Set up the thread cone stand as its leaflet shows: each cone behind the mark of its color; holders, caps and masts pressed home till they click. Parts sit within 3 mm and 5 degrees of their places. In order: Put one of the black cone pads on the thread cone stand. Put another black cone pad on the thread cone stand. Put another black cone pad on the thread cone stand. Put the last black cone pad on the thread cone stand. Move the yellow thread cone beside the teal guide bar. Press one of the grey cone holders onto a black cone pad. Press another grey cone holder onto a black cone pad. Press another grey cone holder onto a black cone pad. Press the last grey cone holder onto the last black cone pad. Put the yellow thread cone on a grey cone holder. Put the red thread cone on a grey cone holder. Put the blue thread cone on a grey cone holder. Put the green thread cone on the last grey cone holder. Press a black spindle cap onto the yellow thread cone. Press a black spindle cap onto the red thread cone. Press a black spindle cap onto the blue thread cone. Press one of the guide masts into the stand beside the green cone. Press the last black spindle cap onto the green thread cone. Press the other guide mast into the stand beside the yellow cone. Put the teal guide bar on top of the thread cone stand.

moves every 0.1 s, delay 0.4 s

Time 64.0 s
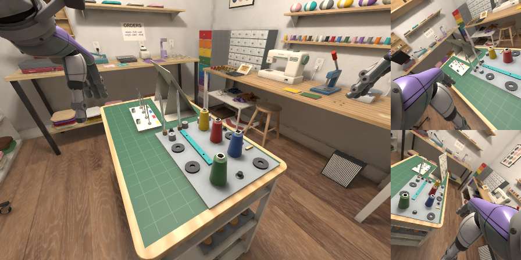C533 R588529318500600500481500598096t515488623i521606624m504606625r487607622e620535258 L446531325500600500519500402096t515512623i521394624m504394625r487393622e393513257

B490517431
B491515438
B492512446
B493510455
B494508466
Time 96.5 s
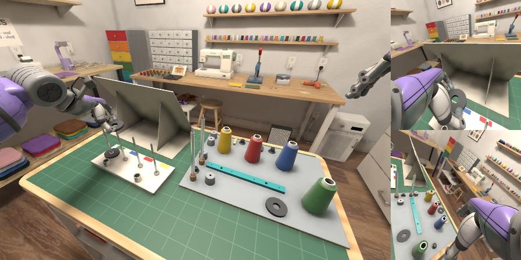C533 R588529318500600500481500598096t515488623i521606624m504606625r487607622e621536254 L433567361537592514533501406032t517485610i515421611m507455562r490456555e393536262

hold
L501506500500501500500
L501512500
L500516500499501500500
L500519500
L500526500e500508500
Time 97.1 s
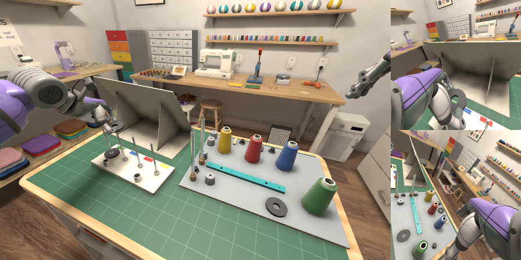C533 R588529318500600500481500598096t515488623i521606624m504606625r487607622e621536254 L433567361537592514533501406032t517485610i515421611m507455562r490456555e393537262

L500533500e499512497
L500540500e500516497
L500543500e501518497
L500539500e502516499
L500534500e502514498
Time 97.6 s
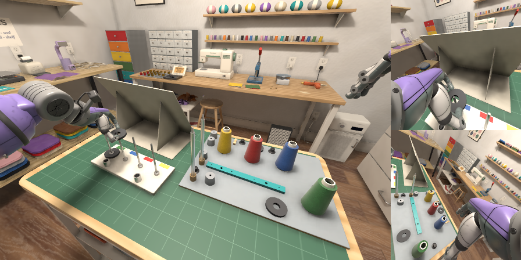C533 R588529318500600500481500598096t515488623i521606624m504606625r487607622e621535254 L433578361537592513531500405032t517485610i515421611m507455562r490456555e393542262

L500524500
L500517500
L500511500
L500508500
L500506500
